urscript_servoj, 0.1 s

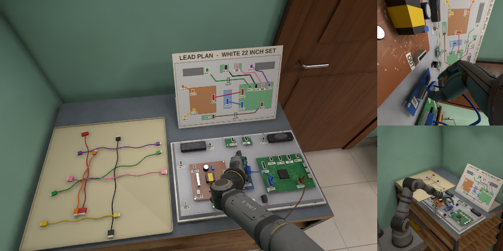R joints -31 32 -7 102 -79 50 73, 554 56 906, 7 -68 -73, 99 -3 13, 22, tips 13 15 105, 13 63 106, 6 36 63. Torso joints 503. Base. Camera 255 290 1601, 58 -7 -81, -12 -99 0
servoj([-0.5387, 0.5567, -0.1172, 1.7846, -1.3713, 0.8761, 1.2666])
rq_move(186)
set_thumb([0.013, 0.015, 0.105])
set_index([0.013, 0.063, 0.106])
set_middle([0.006, 0.036, 0.063])
set_torso([0.503])
set_base([0.000, 0.000, 0.0000])

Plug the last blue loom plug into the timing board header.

servoj([-0.5181, 0.5286, -0.1224, 1.8255, -1.3952, 0.8046, 1.2893])
rq_move(185)
set_middle([0.006, 0.036, 0.062])
